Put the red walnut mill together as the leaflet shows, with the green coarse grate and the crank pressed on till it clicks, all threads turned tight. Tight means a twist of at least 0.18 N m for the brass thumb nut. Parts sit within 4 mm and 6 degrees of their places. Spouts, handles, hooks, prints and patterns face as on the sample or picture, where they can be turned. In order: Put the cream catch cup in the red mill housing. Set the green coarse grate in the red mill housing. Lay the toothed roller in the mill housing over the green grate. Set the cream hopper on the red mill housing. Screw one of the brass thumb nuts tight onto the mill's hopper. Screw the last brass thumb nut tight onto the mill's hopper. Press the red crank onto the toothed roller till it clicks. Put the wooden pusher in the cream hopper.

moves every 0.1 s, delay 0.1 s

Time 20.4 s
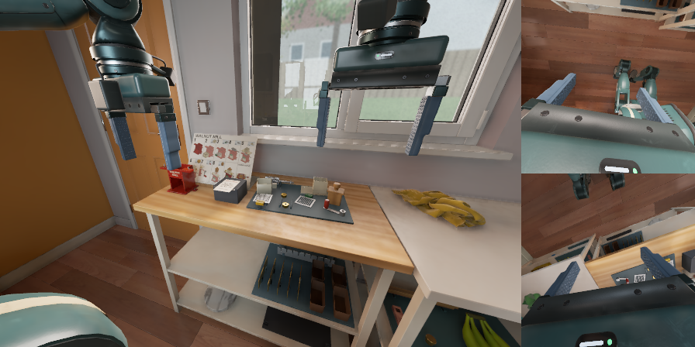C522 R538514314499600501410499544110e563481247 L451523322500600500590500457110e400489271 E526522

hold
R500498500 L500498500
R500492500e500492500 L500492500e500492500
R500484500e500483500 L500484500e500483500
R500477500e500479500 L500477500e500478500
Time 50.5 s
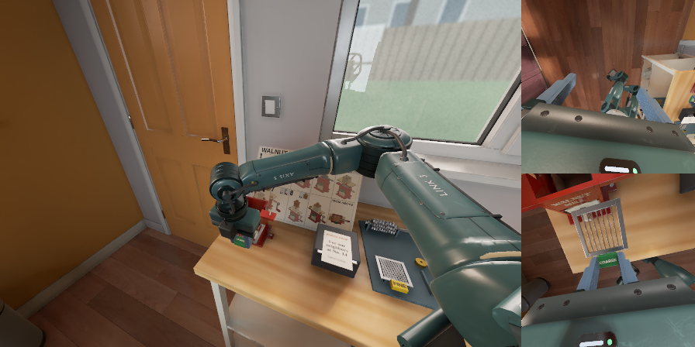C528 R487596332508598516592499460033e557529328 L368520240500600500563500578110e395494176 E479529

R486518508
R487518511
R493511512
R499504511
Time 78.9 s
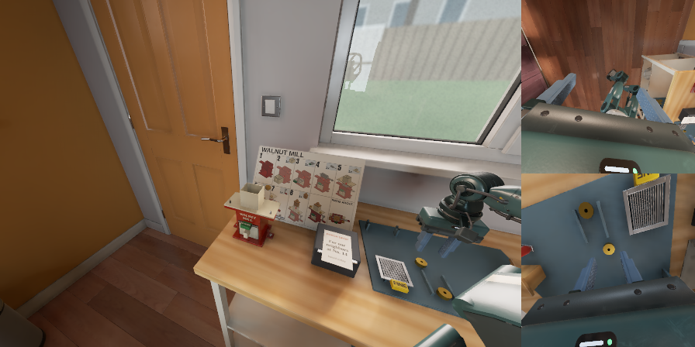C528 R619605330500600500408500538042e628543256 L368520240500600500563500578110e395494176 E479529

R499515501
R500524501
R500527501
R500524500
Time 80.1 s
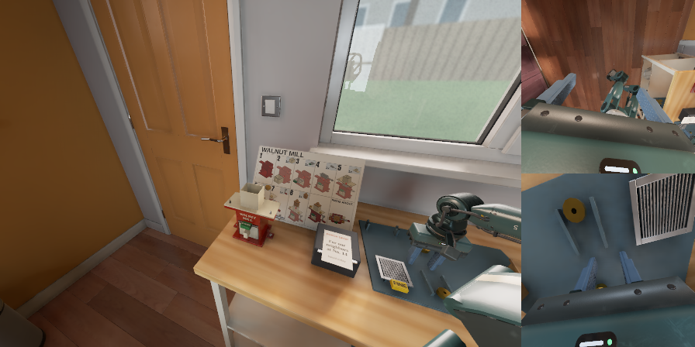C528 R618620330500600500407500538036e628543259 L368520240500600500563500578110e395494176 E479529

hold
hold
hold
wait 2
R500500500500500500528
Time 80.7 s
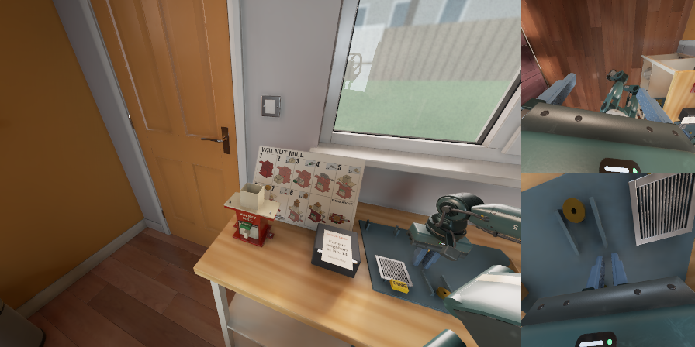C528 R618620330500600500407500538014e628543259 L368520240500600500563500578110e395494176 E479529

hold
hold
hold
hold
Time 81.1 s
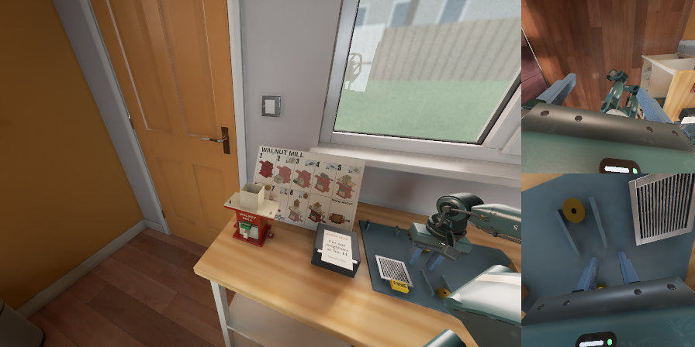C528 R618620330500600500407500538040e628543259 L368520240500600500563500578110e395494176 E479529

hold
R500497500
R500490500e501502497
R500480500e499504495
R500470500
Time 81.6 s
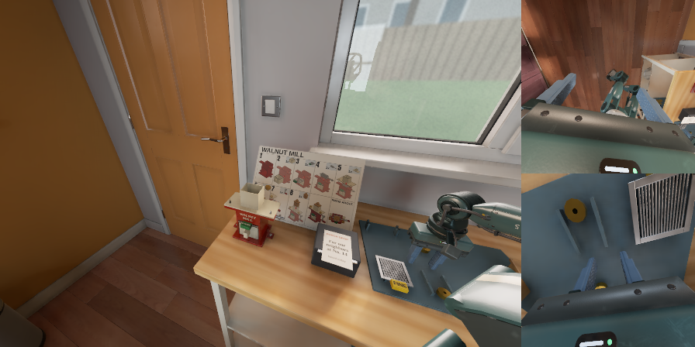C528 R618618330500600500407500538042e628543258 L368520240500600500563500578110e395494176 E479529

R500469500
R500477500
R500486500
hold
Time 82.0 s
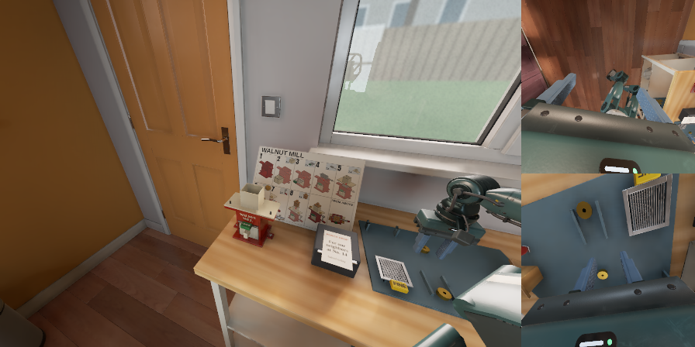C528 R618607330500600500407500538042e628543256 L368521240500600500563500578110e395494176 E479529

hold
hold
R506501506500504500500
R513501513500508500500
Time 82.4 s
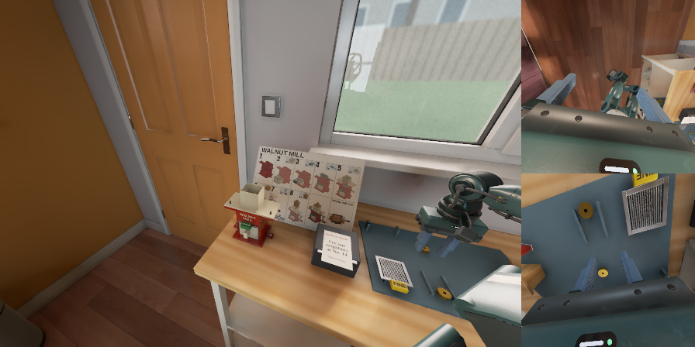C528 R618605330500600500407500538042e628543256 L368520240500600500563500578110e395494176 E479529

R522501521500513500500
R527500526500516500500
R523500523500514500500
R515501515500509500500
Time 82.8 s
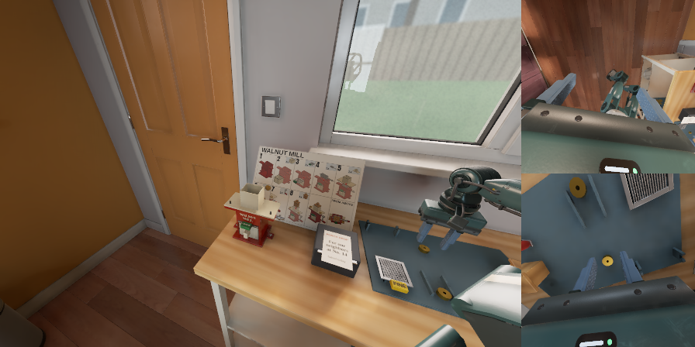C528 R627605339500600500415500553042e628543264 L368520240500600500563500578110e395494176 E479529

R509501507500505499500
hold
hold
hold
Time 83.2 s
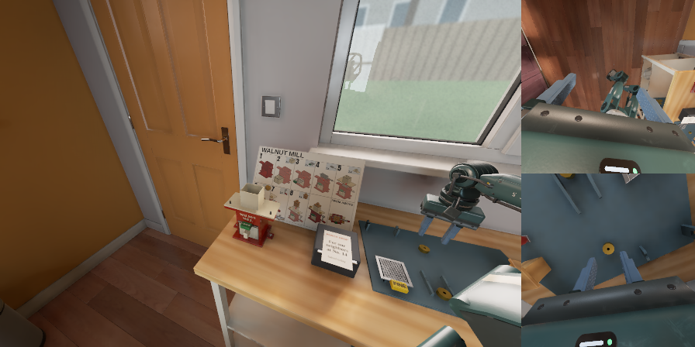C528 R631606343500600500421500561042e627543268 L368520240500600500563500578110e395494176 E479529

R500505500
R500511500
R499520500
R499527500e500503504
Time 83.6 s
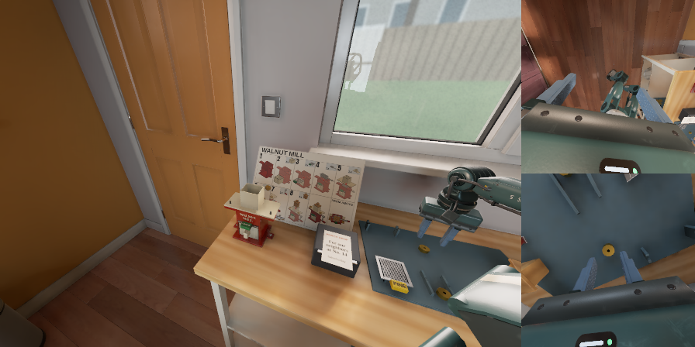C528 R631608343500600500421500561042e627543268 L368520240500600500563500578110e395494176 E479529

R500527500e499503505
R500521501e499502506
R500514500e499500504
R500507500e500500502
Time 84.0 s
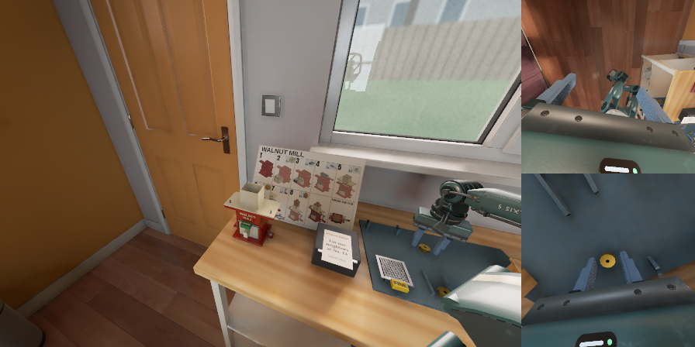C528 R631619343500600500421501561042e626543270 L368520240500600500563500578110e395494176 E479529

R500502500e500500501
R500501500e500500501
R500500500500500501472e500500500
R500500500e500500500
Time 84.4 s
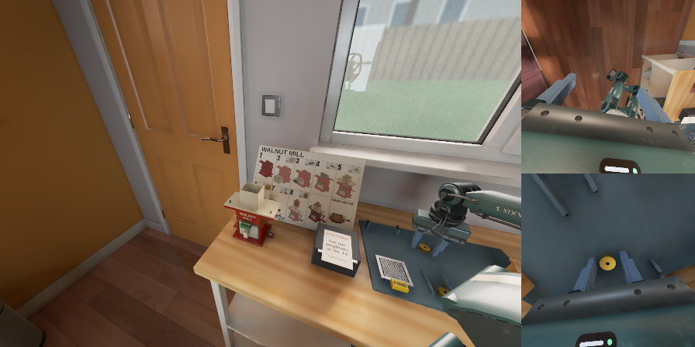C528 R631620343500600500421500561042e626543271 L368520240500600500563500578110e395494176 E479529

R500500500500500500500e500500500
Re500500499
hold
hold
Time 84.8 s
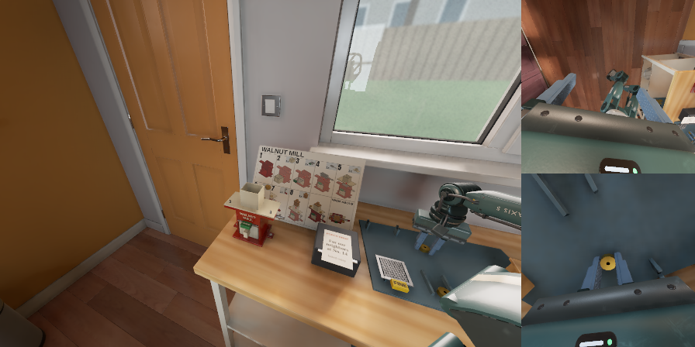C528 R631620343500600500421500561024e626543271 L368520240500600500563500578110e395494176 E479529

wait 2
R498497500500499500500
R494493501500498500500
R484489503500496500500
R472486504500492500500
R459484506500488500500
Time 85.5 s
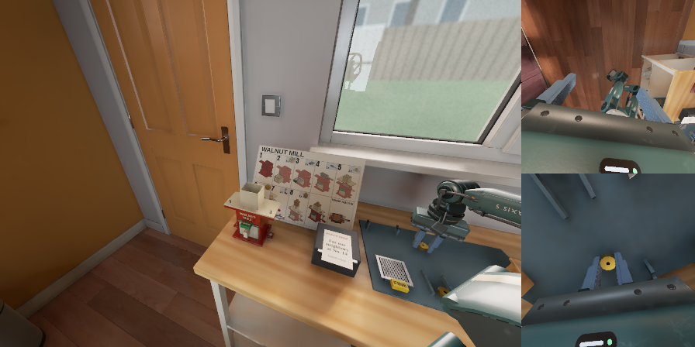C528 R628617343500600500419500558024e626543271 L368520240500600500563500578110e395494176 E479529

R449481508500485500500
R444478509500483500500
R443477509500483500500
R444475509500483501500
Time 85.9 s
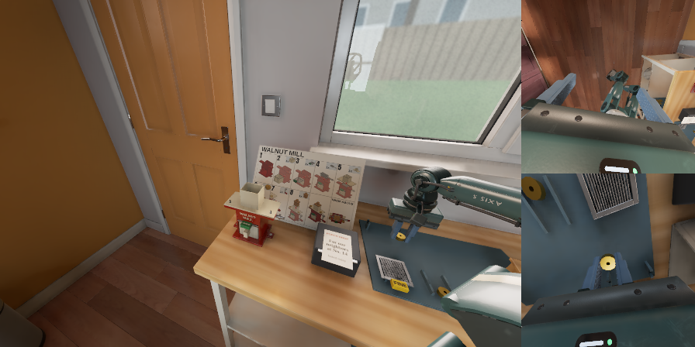C528 R607609346500600500408500539024e625543274 L368520240500600500563500578110e395494176 E479529

R445473509499483501500
R445472509499483500500e487498530
R445472509500483500500e484495532
R445472509500483501500e481492534 Le499499499
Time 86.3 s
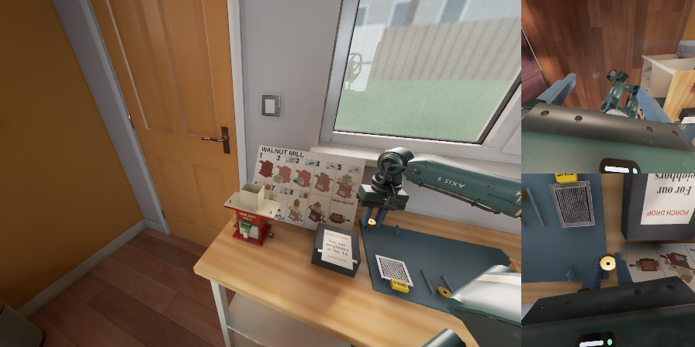C528 R586599350500600500402500517024e621543286 L368520240500600500563500578110e395493176 E479529

R445472508500483501500e476490535
R446471509500483500500
R445471509500482500500
R444471509500483500500
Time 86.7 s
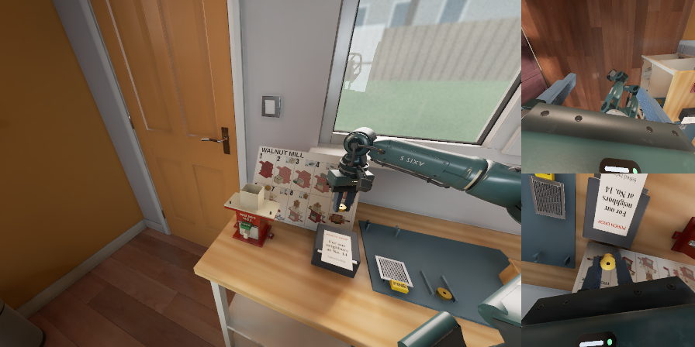C528 R562587354500600500400500491024e611540301 L368521240500600500563500578110e395494176 E479529

R445472509500483500500
R445474509500483501500
R444475509500483501500
R443477509500483500500
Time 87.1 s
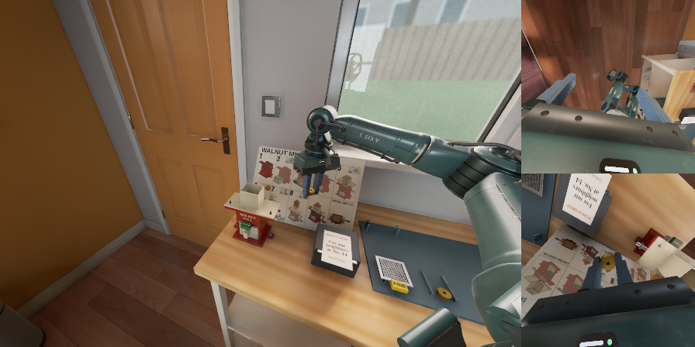C528 R534573358500600499407500462024e594534316 L368520240500600500563500578110e395494176 E479529

R442478509500482500500
R441481509500483501500e447485516
R441486509500484501500e444486512
R441494509501486500500
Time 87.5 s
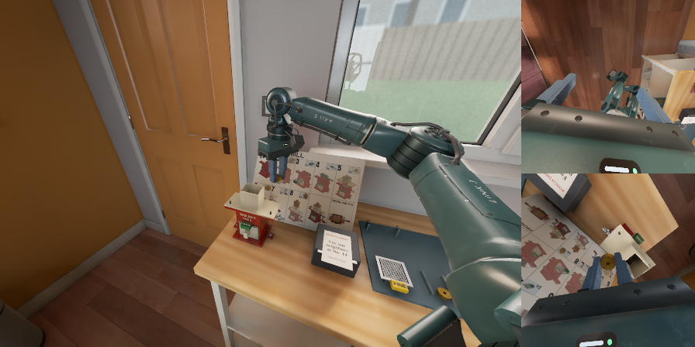C528 R509564362500600499420499440024e571528325 L368520240500600500563500578110e395494176 E479529

R442503509501488500500
R447517508500491500500
R455529508500495500500
R467535506
